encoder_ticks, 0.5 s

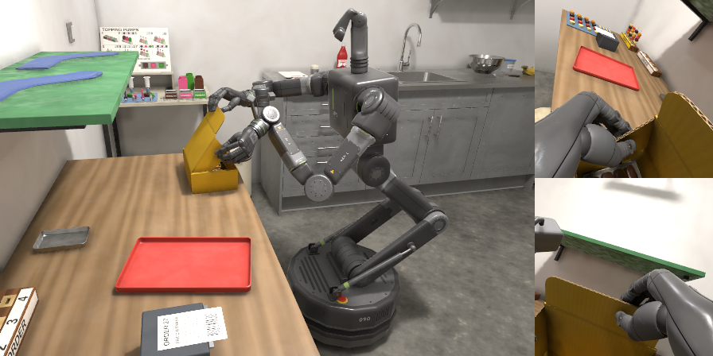R joints 84 34 -79 116 -7 -51 97, 571 34 237, 65 54 -54, 58 10 81, 0, tips 16 46 122, 21 60 125, 4 59 124, -12 57 121, -27 60 109. L joints 42 8 -35 114 -38 -108 126, 575 182 139, 90 -2 -44, 1 -100 7, 0, tips 16 -37 124, 21 -52 126, 4 -52 125, -12 -52 120, -27 -50 109. Torso joints 206. Base. Camera 656 1373 595, -18 -89 -42, -98 19 2
3002,2430,1146,3372,1969,1464,3153,0,16,46,122,21,60,125,4,59,124,-12,57,121,-27,60,109,2530,2142,1648,3341,1612,822,3484,0,16,-37,124,21,-52,126,4,-52,125,-12,-52,120,-27,-50,109,206,0,0,2048

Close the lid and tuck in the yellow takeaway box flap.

3003,2429,1145,3371,1969,1464,3153,0,18,67,111,20,45,119,5,56,122,-12,56,121,-27,60,110,2530,2142,1648,3341,1612,822,3484,20,16,-25,124,22,-66,127,4,-64,125,-12,-66,121,-27,-65,109,206,0,0,2048
